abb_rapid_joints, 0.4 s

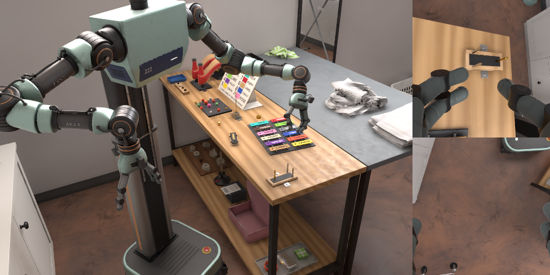R joints -17 80 128 72 -83 -52, 348 -384 298, 0 0 -100, 0 100 0, 126, tips 0 -75 146, 12 74 147, -12 74 147. L joints 9 39 77 77 -82 52, 500 361 188, 21 -59 -78, -51 -75 43, 31, tips 0 26 145, 12 -21 146, -12 -21 146. Torso joints 892. Base. Camera 1056 -906 976, -55 66 -51, 79 60 -7
T_ROB_R: MoveAbsJ [-16.6,80.1,128.3,72.1,-83.0,-52.0], vmax, fine, tool0;
T_ROB_R: g_MoveTo 126.1;
T_ROB_R: Set_thumb [0.0,-74.9,145.6];
T_ROB_R: Set_index [11.5,73.6,146.7];
T_ROB_R: Set_middle [-11.5,73.6,146.7];
T_ROB_L: MoveAbsJ [9.0,38.7,77.3,76.6,-81.8,51.8], vmax, fine, tool0;
T_ROB_L: g_MoveTo 30.7;
T_ROB_L: Set_thumb [0.0,26.3,144.8];
T_ROB_L: Set_index [11.5,-21.5,145.7];
T_ROB_L: Set_middle [-11.5,-21.5,145.7];
Set_torso [892.1];
Set_base [0.0,0.0,0.0];

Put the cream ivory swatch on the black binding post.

T_ROB_L: MoveAbsJ [2.7,43.1,84.1,67.8,-80.5,69.8], vmax, fine, tool0;
T_ROB_L: g_MoveTo 33.2;
T_ROB_L: Set_thumb [0.0,25.6,145.7];
T_ROB_L: Set_index [11.5,-24.8,146.6];
T_ROB_L: Set_middle [-11.5,-24.8,146.6];
